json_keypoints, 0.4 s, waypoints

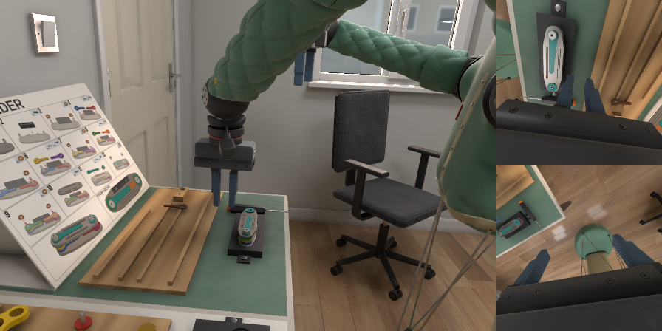R 538 83 1114, 0 0 -100, 0 -100 0, 110. L 618 385 891, 0 1 -100, 98 20 0, 20. Base. Camera 359 993 1190, 31 -89 -32, -94 -34 4
{"right": {"points": [538.5, 83.0, 1233.7, 538.2, 147.7, 1113.5, 538.1, 17.7, 1113.8]}, "left": {"points": [618.1, 383.9, 1010.7, 637.3, 389.1, 890.7, 598.3, 381.2, 890.7]}, "base": [0.0, 0.0, 0.000]}

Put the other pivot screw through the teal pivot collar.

{"right": {"points": [537.4, 84.3, 1234.2, 537.2, 148.9, 1113.9, 537.2, 18.9, 1114.4]}, "left": {"points": [702.4, 325.6, 1010.8, 714.6, 341.8, 890.9, 690.8, 309.9, 890.8]}}
